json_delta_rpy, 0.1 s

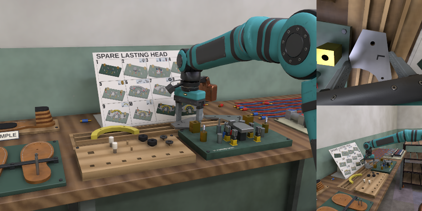R 491 -666 10, 0 0 -100, 84 -54 0, 84. Base. Camera 348 403 379, 23 -93 -28, -97 -24 2

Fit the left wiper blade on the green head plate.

{"arm": {"position": {"x": 0.4, "y": -0.6, "z": -0.2}, "rotation": {"roll": -0.1, "pitch": -0.2, "yaw": 0.0}, "grip": 0.67}}
